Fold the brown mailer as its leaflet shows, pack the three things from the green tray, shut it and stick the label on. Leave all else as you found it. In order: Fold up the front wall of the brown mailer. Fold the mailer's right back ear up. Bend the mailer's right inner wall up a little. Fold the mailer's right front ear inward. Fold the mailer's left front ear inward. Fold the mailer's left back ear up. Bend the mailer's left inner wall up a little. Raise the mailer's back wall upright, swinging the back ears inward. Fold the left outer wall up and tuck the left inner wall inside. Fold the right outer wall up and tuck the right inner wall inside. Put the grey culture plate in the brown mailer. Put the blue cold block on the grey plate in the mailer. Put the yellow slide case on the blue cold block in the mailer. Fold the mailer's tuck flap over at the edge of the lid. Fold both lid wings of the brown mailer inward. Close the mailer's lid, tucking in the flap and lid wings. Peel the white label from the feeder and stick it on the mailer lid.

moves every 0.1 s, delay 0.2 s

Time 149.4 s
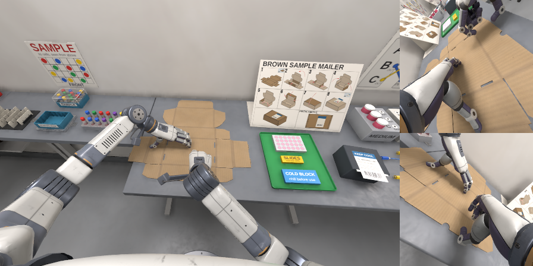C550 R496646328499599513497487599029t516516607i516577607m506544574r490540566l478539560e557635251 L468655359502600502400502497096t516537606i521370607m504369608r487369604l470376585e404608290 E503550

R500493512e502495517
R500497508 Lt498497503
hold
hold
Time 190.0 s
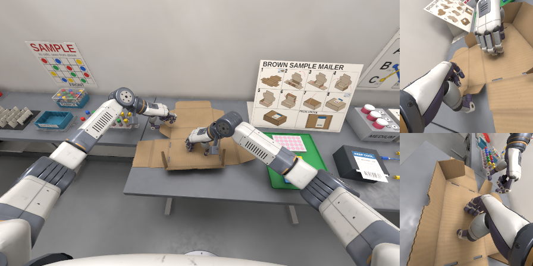C550 R498651351500600500407499536053t515513624i521581626m504581625r488581621l472583609e583609291 L461641378511599505407512465029t516483607i516422608m506456574r490460566l478461560e403601296 E503550

L477524501t499501500
Ri499501500 L484535501
L495534502
Ri499500500 L508524502
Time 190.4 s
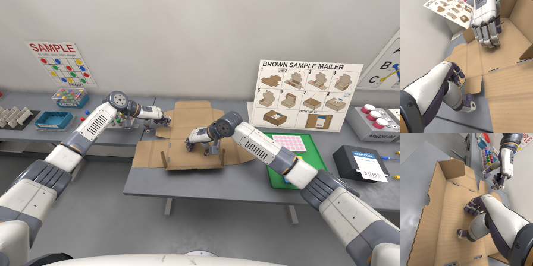C550 R498651351499600500407499536053t515513624i521581626m504581625r488581621l472583609e583609291 L453648378512599505407512465029t517484607i516422608m506456574r490460566l478461560e402603293 E503550

Rm499500501 L515510503500501500500
L514495503501501497500
Rt499500501 L511485502502500493500
L510479502504499490500
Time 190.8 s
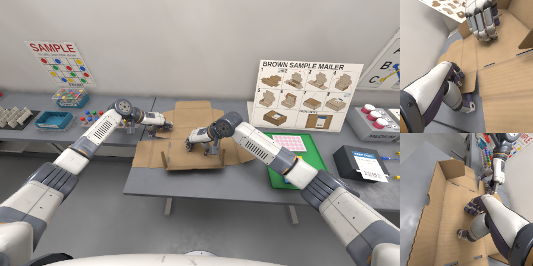C550 R498651351499600500406499535053t515512624i521581625m504581625r488581621l472583609e583609291 L458653378513599505407514466030t516484607i516422608m506456574r490460566l478461560e405605294 E503550

L513477502504500489500
Rm500501500 L518479502504500489500
Ri500499500 L523483503503501490500
Rt499501500 L528490502502503494500e509502505
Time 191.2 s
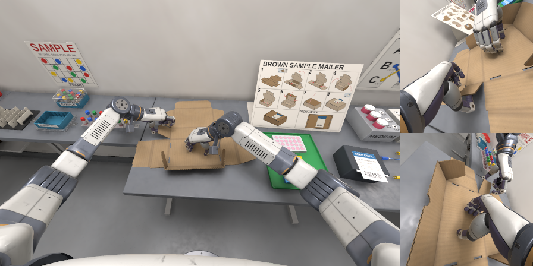C550 R498651351500600500406500535053t515512625i520581625m504580625r488581621l472583609e583609291 L463644379527596510410529467030t516484607i516422608m506456574r490460566l478461560e404606292 E503550

Ri501499500 L532495502501505497500e513500510
L535503503500504499500
L534510503
Rt499501500 L529516503
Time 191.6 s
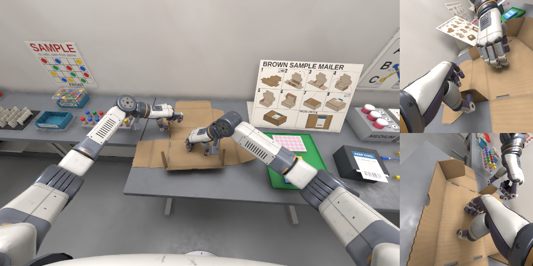C550 R498651351500600500406500535053t515513625i521581625m504581625r488581621l472583609e583609291 L475641379533594511410535472030t516484607i516422608m506456574r490460566l478461560e409607294 E503550

Ri500498500 L524520502
Rt499501500m500500501 L516520502
L511518502
Rt499502500 L505514502t499500500
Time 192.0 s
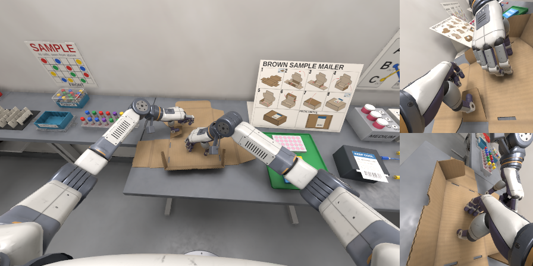C550 R498651351500600500407500536054t515513624i521581625m504581625r488581621l472583609e582609291 L485647379533594510410535472030t516484607i516422608m506456574r490460566l478461560e416610296 E503550

Ri500497500 L502507502
L495484501499500502500
L486463500498499504500
L473454498499499505500
